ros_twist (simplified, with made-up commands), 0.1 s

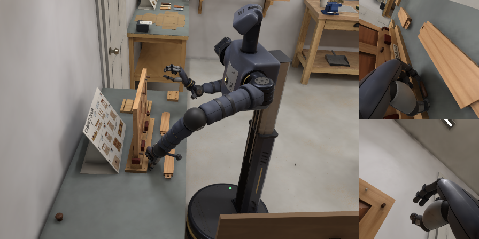R 365 -351 328, 96 -26 5, -4 2 100, 22, tips 15 29 124, 24 65 125, 6 65 125, -10 40 66, -22 39 60. L 516 52 17, 33 -9 -94, 26 97 0, 30, tips 15 -16 124, 15 -77 125, 6 -44 74, -10 -40 66, -21 -39 60. Base. Camera 759 1440 1268, -22 -80 -56, -97 23 5

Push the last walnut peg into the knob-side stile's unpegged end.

right_twist: {linear: {x: 0.000, y: 0.000, z: 0.000}, angular: {x: 0.00, y: 0.00, z: 0.00}}
right_gripper: {position: 0.022}
right_thumb: {thumb_x: 0.000, thumb_y: 0.000, thumb_z: 0.000}
right_index: {index_x: 0.000, index_y: 0.000, index_z: 0.000}
right_middle: {middle_x: 0.000, middle_y: 0.000, middle_z: 0.000}
right_ring: {ring_x: 0.000, ring_y: 0.000, ring_z: 0.000}
right_little: {little_x: 0.000, little_y: 0.000, little_z: 0.000}
left_twist: {linear: {x: 0.002, y: 0.004, z: -0.007}, angular: {x: 0.00, y: 0.00, z: 0.00}}
left_gripper: {position: 0.030}
left_thumb: {thumb_x: 0.000, thumb_y: 0.000, thumb_z: 0.000}
left_index: {index_x: 0.000, index_y: 0.000, index_z: 0.000}
left_middle: {middle_x: 0.000, middle_y: 0.000, middle_z: 0.000}
left_ring: {ring_x: 0.000, ring_y: 0.000, ring_z: 0.000}
left_little: {little_x: 0.000, little_y: 0.000, little_z: 0.000}
cmd_vel: {linear: {x: 0.000, y: 0.000}, angular: {z: 0.00}}
